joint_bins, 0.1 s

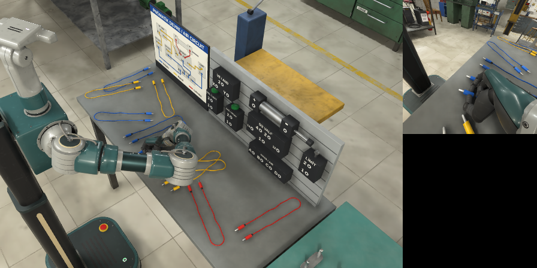R joints 73 37 -107 90 -55 60 121, 378 -38 -3, -43 -9 -90, -21 98 0, 0, tips 19 35 105, 19 56 107, 6 44 65, -10 40 58, -21 40 53. Torso joints 677. Base. Camera -64 -973 1277, 41 53 -74, 79 -61 0

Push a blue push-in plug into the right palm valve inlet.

135 130 127 136 127 133 133 0 128 127 129 127 129 129 128 129 127 128 128 128 128 128 128 128 128 128 128
